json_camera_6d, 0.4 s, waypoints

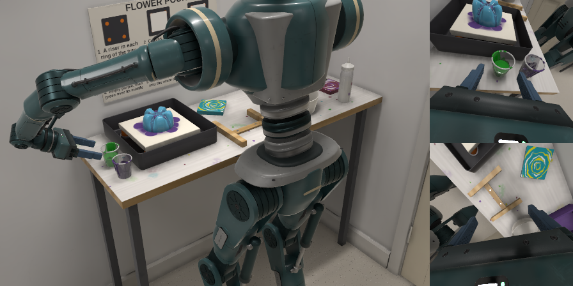R 107 -256 1486, -6 87 49, -19 -49 85, 110. L -365 20 1352, 79 20 58, 46 44 -77, 72. Base. Camera 758, -3 -86 -51
{"right": {"position": [0.107, -0.256, 1.486], "rotation": [-0.981, 0.044, -0.190, -0.187, -0.494, 0.849], "gripper": 0.110}, "left": {"position": [-0.365, 0.020, 1.352], "rotation": [0.413, -0.874, -0.257, 0.459, 0.443, -0.770], "gripper": 0.072}, "base": [0.000, 0.000, 0.000]}

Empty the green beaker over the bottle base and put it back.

{"right": {"position": [0.107, -0.256, 1.486], "rotation": [-0.981, 0.044, -0.190, -0.187, -0.494, 0.849], "gripper": 0.110}, "left": {"position": [-0.307, 0.038, 1.395], "rotation": [0.412, -0.874, -0.257, 0.458, 0.443, -0.771], "gripper": 0.072}, "base": [0.000, 0.000, 0.000]}
